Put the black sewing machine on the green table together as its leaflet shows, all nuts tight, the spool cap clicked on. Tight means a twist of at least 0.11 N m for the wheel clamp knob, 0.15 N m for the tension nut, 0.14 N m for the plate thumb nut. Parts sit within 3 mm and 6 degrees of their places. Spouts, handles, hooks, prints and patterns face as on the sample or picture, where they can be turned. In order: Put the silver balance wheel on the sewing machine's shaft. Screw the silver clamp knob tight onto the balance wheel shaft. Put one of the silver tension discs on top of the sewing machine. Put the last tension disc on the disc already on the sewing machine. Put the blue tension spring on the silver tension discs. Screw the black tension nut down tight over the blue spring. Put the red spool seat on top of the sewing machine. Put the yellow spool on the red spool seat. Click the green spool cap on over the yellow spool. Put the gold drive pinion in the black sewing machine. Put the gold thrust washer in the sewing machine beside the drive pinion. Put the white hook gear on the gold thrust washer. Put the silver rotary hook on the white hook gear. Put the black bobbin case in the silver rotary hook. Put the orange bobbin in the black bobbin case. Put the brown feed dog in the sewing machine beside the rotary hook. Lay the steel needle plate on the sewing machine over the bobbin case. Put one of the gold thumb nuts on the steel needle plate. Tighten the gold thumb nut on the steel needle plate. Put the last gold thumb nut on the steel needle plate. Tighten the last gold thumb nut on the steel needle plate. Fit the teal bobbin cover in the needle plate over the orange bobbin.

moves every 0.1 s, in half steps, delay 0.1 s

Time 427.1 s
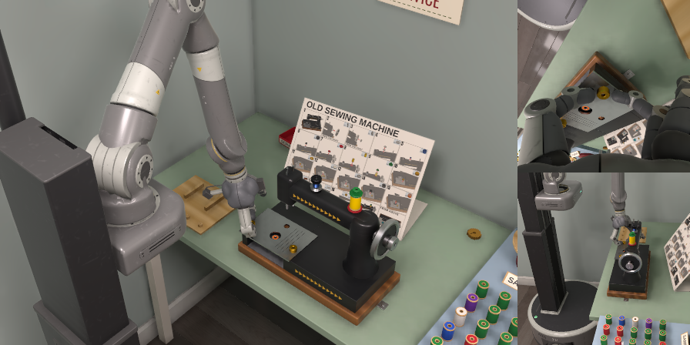C538 R492805589521598500502500600026t500474658i530622659m500523660r470621660e455641593

R500498500500496500500i500502499r500502498
R500498500500484500500r500505496
R500500500500470500500
R500500500500464500500r500503497
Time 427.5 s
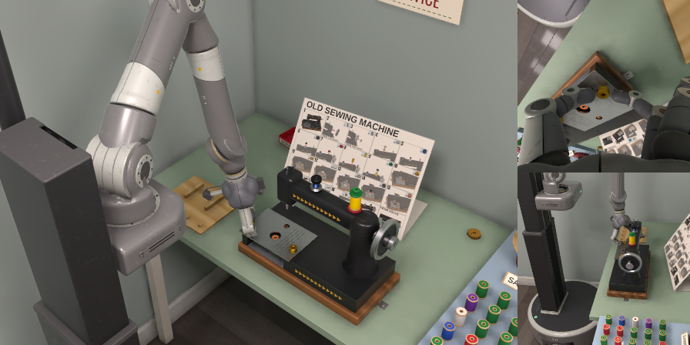C538 R492804590521598502493500600026t500474658i530624658m500523660r470623658e455641593

R500500500500462500500i500501499
R500500500500462500500
R500500500500464500500
R500500498500464500500i500502498
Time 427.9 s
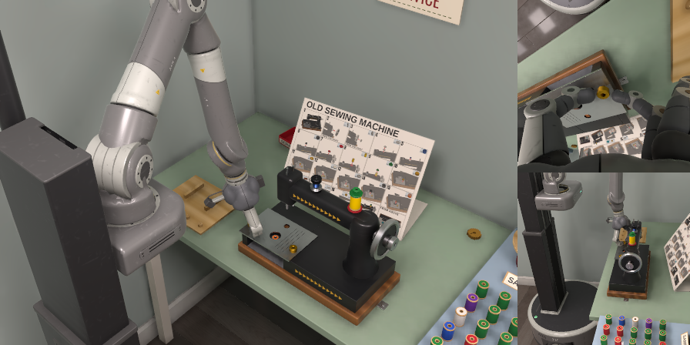C538 R492804590519598507464500593026t500474658i530623658m500523660r470625657e456641593

R498500498500464500500e499504504
R498500500500464500500
R500500500500464500500
R502500500500464500500
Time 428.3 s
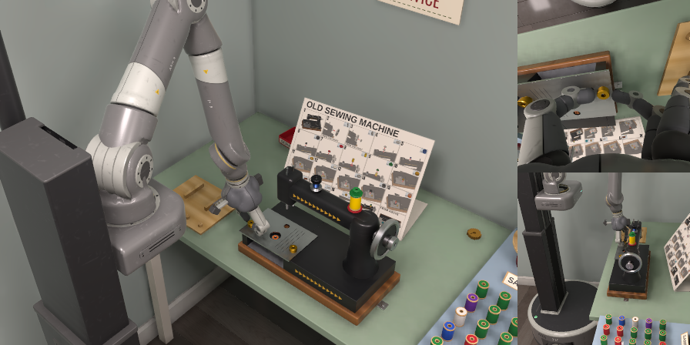C538 R491804590516598512439500580026t500474658i530623659m500523660r470625656e456642594

R500500500500466500500
R500500500500480500500
R500500500500494500500
hold
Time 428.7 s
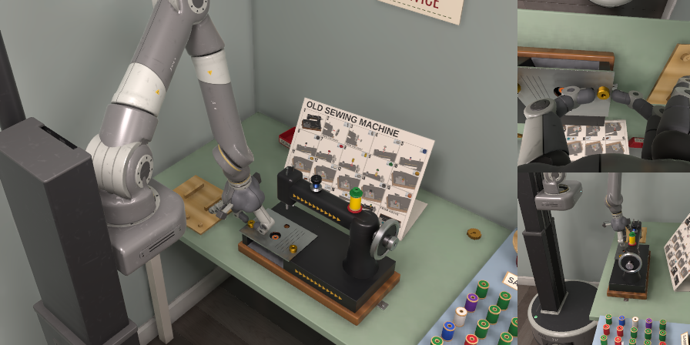C538 R491805590514598515425500566026t500474658i530623659m500523660r470625656e457642594

hold
Rt500505500i500502498m500495500
hold
Rm500495500
Rt500499500m500499500
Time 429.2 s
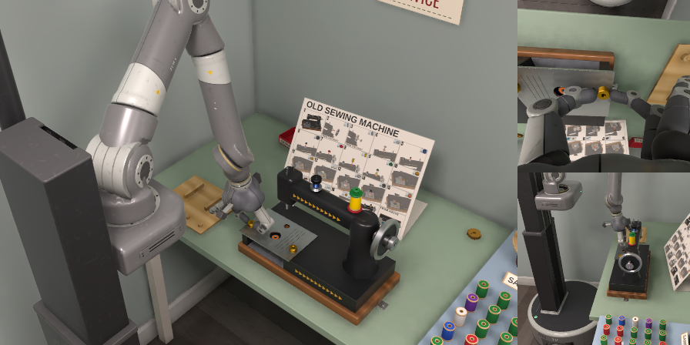C538 R492805590514598515425500566019t500478658i530622659m500520660r470625656e458642594

Rt500505497i500501499m500490495r500496503
Rt500511493i500497502m500481489r500493506
Rt500516491i500494505m500475484r500493506
Ri500493506r500492506
Rt500516492i500495504m500475485r500492506
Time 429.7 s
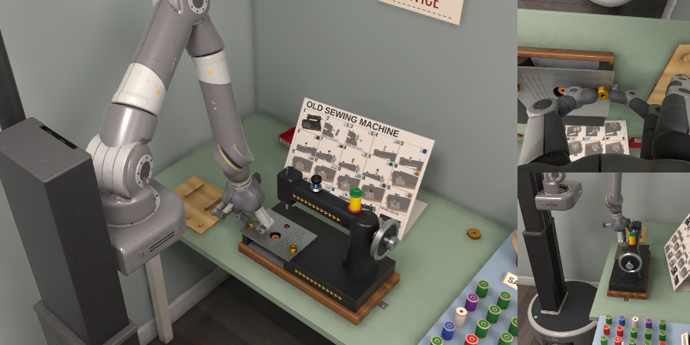C538 R491805590514598515425500566015t500479657i530615665m500517659r470618662e457642594

Ri500495503r500492506
Ri500496503r500492505
Rr500492505
Ri500501499r500492505
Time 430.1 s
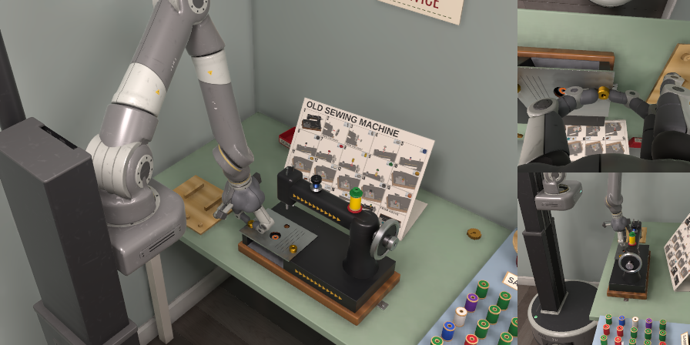C538 R492805590514598515425500566015t500479657i530607671m500518659r470608669e458642594

R500500500500508500500r500492505
R500500500500524500500r500493504
R500498500500534500500
R500498500500536500500
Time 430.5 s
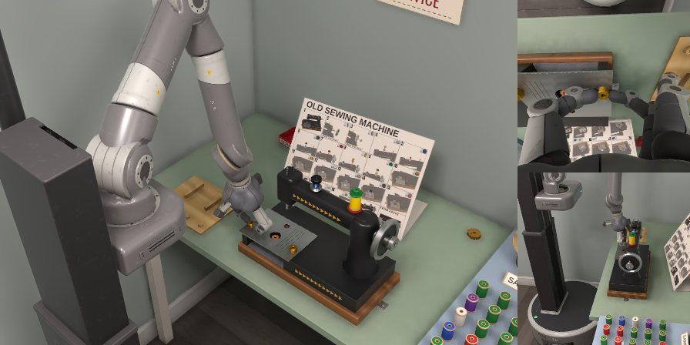C538 R492805590515598514433500575015t500479657i530604673m500518659r470599675e457642594

R500500500500538500500
R500500500500538500500
R500498500500538500500
R500500500500538500500
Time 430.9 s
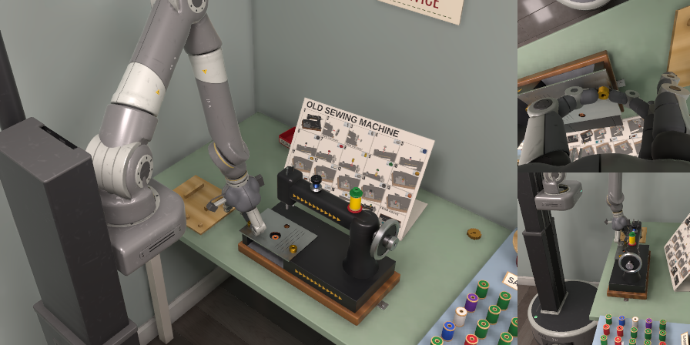C538 R492805590518598509457500590015t500479657i530603673m500518659r470598675e457641593

R502500500500536500500
R502500500500538500500
R502500500500530500500
hold
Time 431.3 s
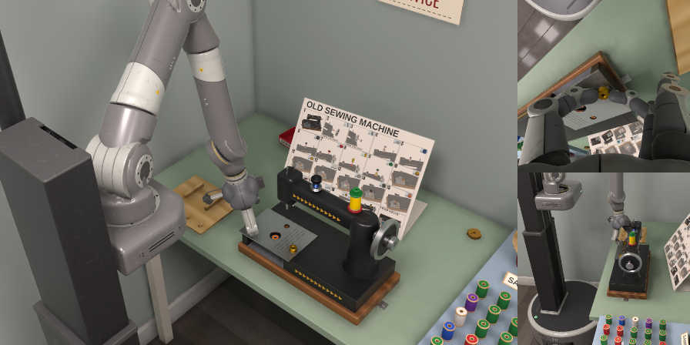C538 R492804589520598503484500599015t500479657i530603673m500518659r470598675e456641593

hold
Rt500512494i500503498m500480489r500499500
Rt500504498i500501499m500492497
Rt500499500i500501500m500501500r500501500
Rt500498500m500502500r500501500
Rt500497500m500503500
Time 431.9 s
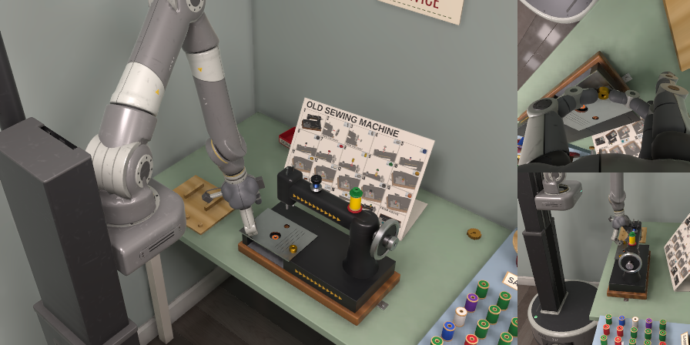C538 R491804589520598503487500599017t500478657i530601675m500519660r470598675e456641593

Rt500497500i500501500
Rt500497500i500502499m500503500r500503498
R500500500i500502499m500502500
Ri500509494r500513492
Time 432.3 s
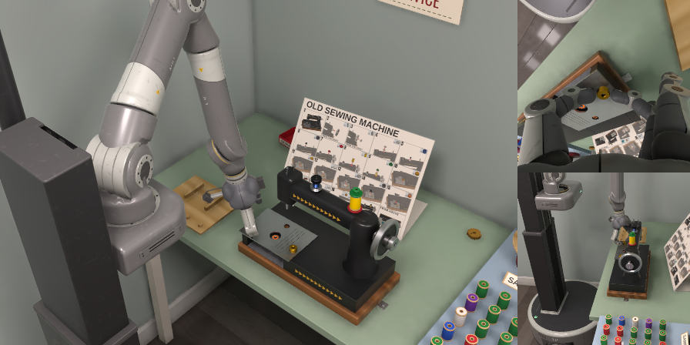C538 R492805589520598503487500599024t500475657i530605672m500522660r470599675e456641593

Rt500500501i500512492r500516490
Ri500515489r500516489
Ri500510492r500513490
Ri500509493r500509493
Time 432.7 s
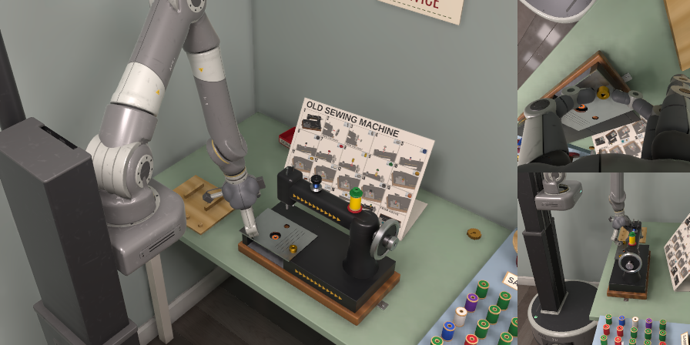C538 R492805590520598503487500599025t500474658i530618663m500523660r470616664e456641593

R500500500500498500500r500506495
R500500500500486500500i500503497
R500500500500470500500
R500500500500464500500i500502498r500501499
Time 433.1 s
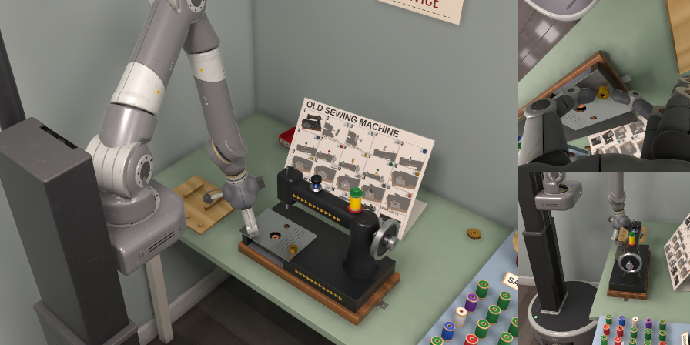C538 R492805590520598504479500598025t500475658i530622659m500523660r470624658e456641593

R500500500500462500500i500504496
R500500498500462500500
R500500498500464500500
R498500500500464500500i500503497e497504504
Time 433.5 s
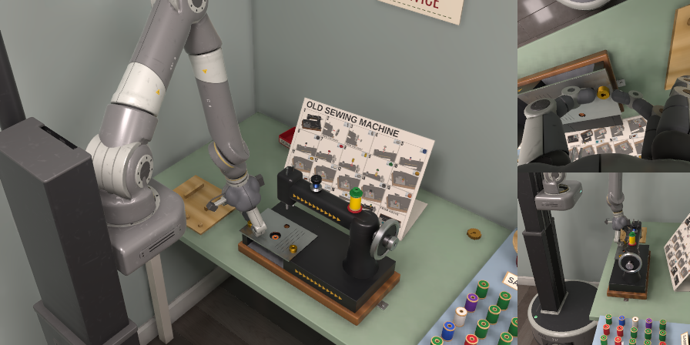C538 R492805590518598510451500587025t500475658i530622660m500523660r470624657e457641593

R500500500500464500500
R500500500500464500500
R500500500500466500500
R500500500500480500500i500503497
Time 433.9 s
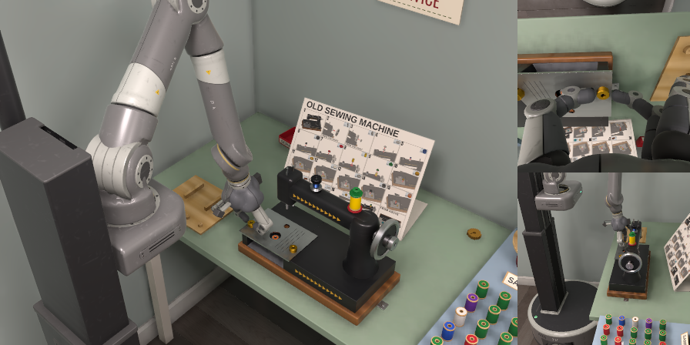C538 R491805590514598514429500570025t500475658i530621661m500523660r470625657e457642594

R500500500
hold
Ri500503497
Rt500504500i500505495m500496500
Rt500505500m500495500
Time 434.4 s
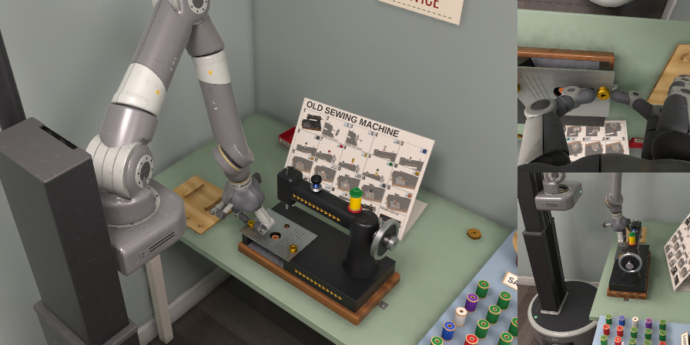C538 R491805590513598515425500566025t500475658i530619662m500523660r470625657e457642594

Rt500505500m500495500
Rt500499500m500498500
Rt500505497i500504497m500490495r500497503
Rt500511493i500501500m500481489r500493506
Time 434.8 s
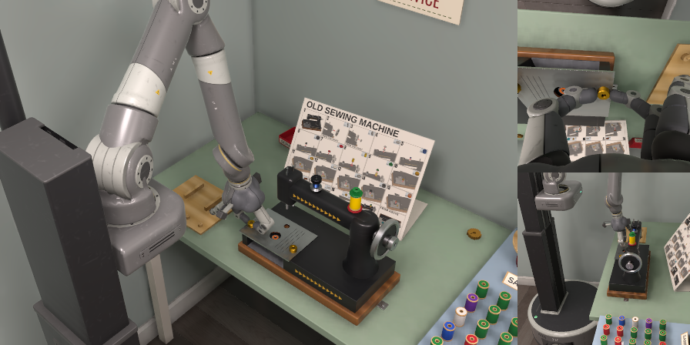C538 R491805590513598515425500566019t500477658i530619662m500520661r470624657e458642594

Rt500516490i500496503m500475483r500493506
Ri500491507m500476485r500492506
Rt500516492i500492506m500475485r500492506
Ri500496503r500492506
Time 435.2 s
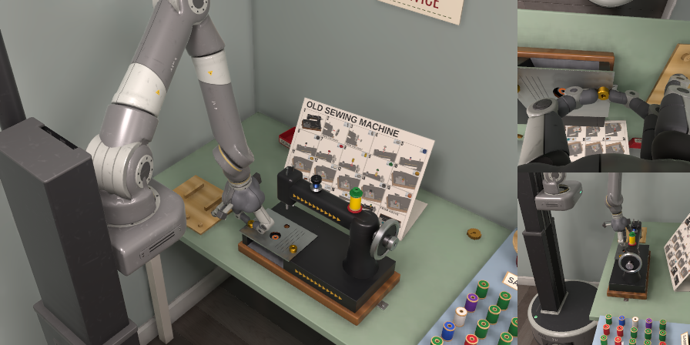C538 R491805590513598515425500566015t500479657i530612668m500517659r470616664e458643594

Ri500498501r500492505
Rr500492505
R500498500r500493504
R500496500i500496502r500492504
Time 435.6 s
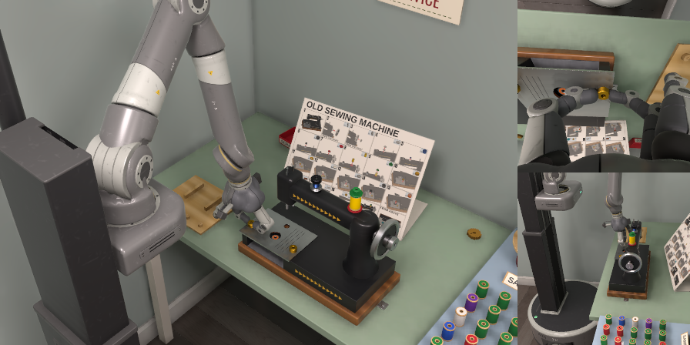C538 R492805590513598515425500566015t500479657i530608670m500518659r470606671e458643594

Ri500495503
Ri500494503r500494503
Ri500495503r500494502
hold
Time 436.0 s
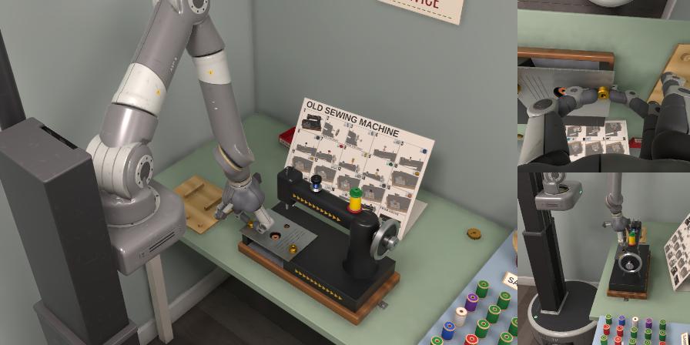C538 R492805590513598515425500566015t500479657i530602673m500518660r470598675e458642594

Ri500496502r500498501
R500496500500508500500i500498501
R500496500500522500500
R500496500500534500500i500499500
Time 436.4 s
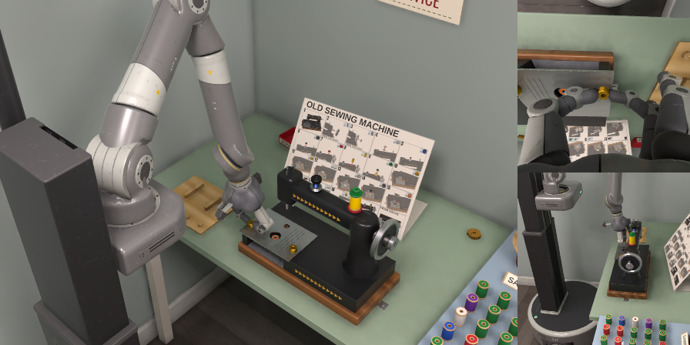C538 R492805590514598514428500570015t500479657i530599675m500518660r470595676e458642594

R500496500500538500500
R500498500500538500500
R500498500500538500500i500497501
R498498500500536500500
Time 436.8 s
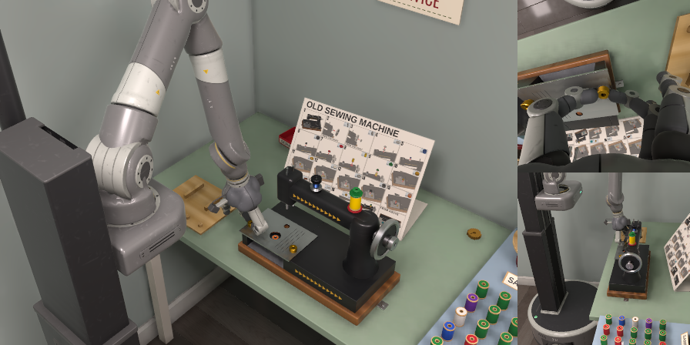C538 R492804590518598510451500587015t500479658i530597675m500517660r470595676e457641593

R498498500500536500500
R496500497500538500500
R498500498500538500500
R498500500498530500500
